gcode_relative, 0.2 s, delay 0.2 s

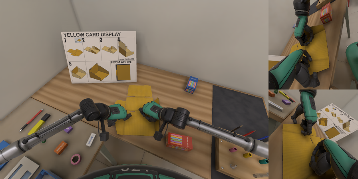R 374 -58 0, 16 13 -98, 67 72 20, 0, tips 18 38 106, 19 56 108, 6 43 74, -10 40 66, -22 39 60. L 340 76 9, 5 10 -99, -44 90 7, 25, tips 16 -19 107, 16 -75 108, 6 -43 75, -10 -40 66, -21 -39 60. Base. Head 0 49. Camera 91 2 575, 63 0 -78, 0 -100 0

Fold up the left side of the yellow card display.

T1 G91 G1 X0.0 Y0.0 Z0.0 A0.0 B0.0 C0.0 S3.7
T1 M100 (thumb) -0.4 -0.2 -1.5
T2 G91 G1 X-1.1 Y-1.8 Z3.0 A3.4 B0.1 C-0.3 S8.6
T2 M100 (thumb) -0.6 1.1 0.5
